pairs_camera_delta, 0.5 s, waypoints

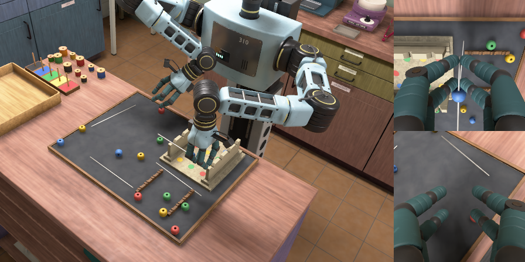R -133 -116 1386, -75 57 34, -6 -58 82, 32, tips 19 -24 131, 19 24 131, -19 24 131, -19 -24 131. L 14 84 1114, -4 76 65, -61 50 -62, 0, tips 19 8 131, 19 -8 131, -19 -8 131, -19 7 131. Base. Camera 949, 8 -74 -67

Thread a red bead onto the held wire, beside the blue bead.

R: position x=+0 y=+7 z=+38 rotation rx=+6.7 ry=-3.9 rz=+6.5 grip=-1 index index_x=+0 index_y=+0 index_z=+0 middle middle_x=+0 middle_y=+0 middle_z=+0 ring ring_x=+0 ring_y=+0 ring_z=+0 | L: position x=+0 y=+0 z=+0 thumb thumb_x=+0 thumb_y=-3 thumb_z=-2 index index_x=+0 index_y=+6 index_z=-3 middle middle_x=+0 middle_y=+6 middle_z=-2 ring ring_x=+0 ring_y=-6 ring_z=-3
